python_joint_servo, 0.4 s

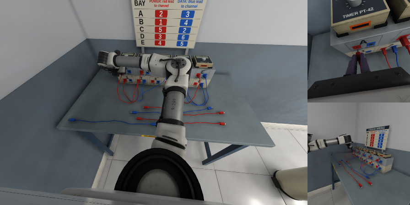R joints 15 104 -95 92 -116 76 83, 850 286 124, 64 0 -76, 1 -100 0, 12. Torso joints 607. Base. Head 5 50. Camera 247 7 544, 64 6 -76, 9 -100 0
arm.servo_j([0.256, 1.818, -1.665, 1.610, -2.024, 1.335, 1.445])
arm.gripper.move(0.012)
torso.move(0.607)
base.move(0.000, 0.000, 0.000)
head.move(0.088, 0.871)

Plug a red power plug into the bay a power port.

arm.servo_j([0.239, 1.806, -1.671, 1.547, -2.024, 1.312, 1.404])
arm.gripper.move(0.000)
